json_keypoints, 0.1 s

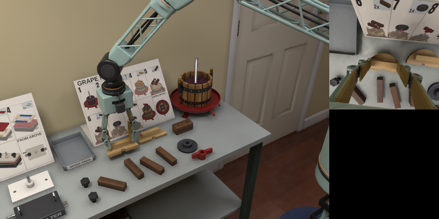R 608 738 832, 0 0 -100, -4 -100 0, 88. Base. Camera -413 1122 1680, 72 -43 -55, -52 -85 -2
{"arm": {"points": [607.4, 737.5, 952.3, 610.0, 792.2, 832.5, 605.2, 683.9, 832.0]}, "base": [0.0, 0.0, 0.000]}

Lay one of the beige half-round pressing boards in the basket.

{"arm": {"points": [604.3, 702.6, 981.3, 615.8, 750.6, 861.5, 591.2, 656.0, 861.1]}, "base": [0.0, 0.1, 0.000]}
